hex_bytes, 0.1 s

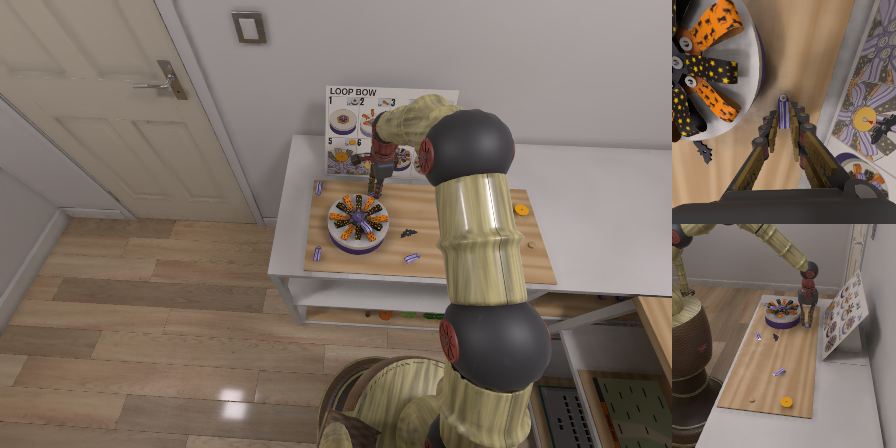R 137 809 600, 0 100 0, -15 0 99, 17. Base. Camera 850, 0 86 50, 100 0 0

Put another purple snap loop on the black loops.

7F18077117FF7FF81CE9F800800800
